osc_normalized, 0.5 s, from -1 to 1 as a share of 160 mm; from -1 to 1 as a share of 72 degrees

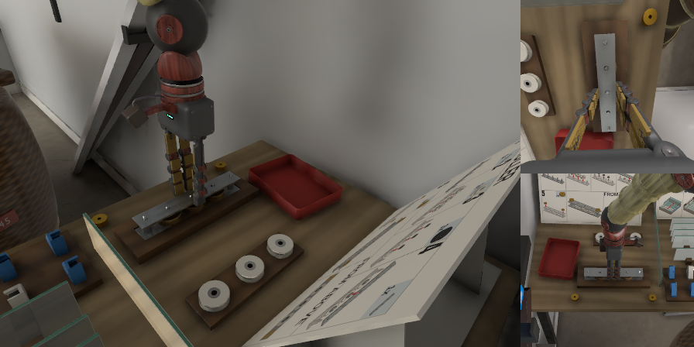R 494 183 61, -1 0 -100, -94 34 0, 35. Camera 790 -201 418, -32 76 -56, 91 42 5

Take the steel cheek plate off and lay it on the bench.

[-0.308, 0.111, 0.197, 0.000, 0.000, 0.000, 0.62]
